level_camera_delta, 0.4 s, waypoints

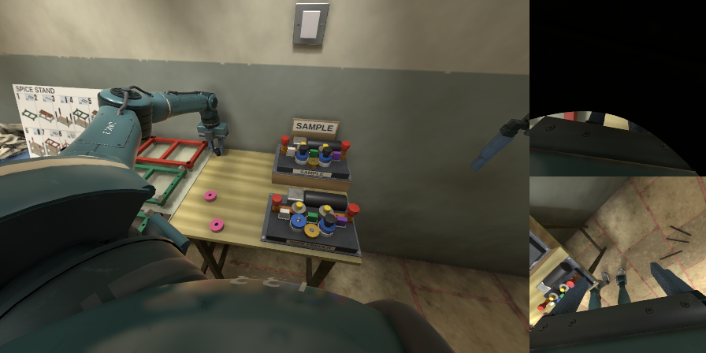R 458 216 226, 0 100 0, 81 0 -58, 110. L -206 450 635, 0 100 0, 99 0 -17, 31. Base. Camera 479, 0 69 72, 100 0 0

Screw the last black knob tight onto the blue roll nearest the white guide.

R500500500 L500491499500499500491
